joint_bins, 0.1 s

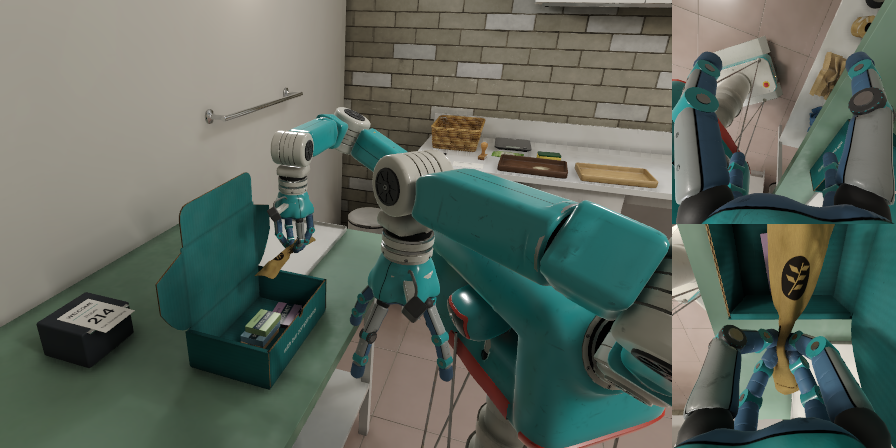R joints 108 83 -80 117 114 -92 137, 406 -290 148, 0 0 -100, 18 -98 0, 7, tips 0 -14 120, 5 0 123, 0 7 125, -13 0 124. L joints 134 68 -89 117 -50 89 104, 351 170 225, 1 0 -100, 87 50 1, 126, tips 0 73 123, 73 0 123, 0 -73 123, -73 0 123. Torso joints 269. Base. Camera 557 637 605, -23 -89 -40, -97 25 2

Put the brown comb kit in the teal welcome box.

129 110 128 113 126 128 131 1 128 128 128 127 128 128 128 128 128 128 128 128 128 128 128 128 128 128 128 255 128 128 128 128 128 128 128 128 128 128 128 128 128 128 128 128
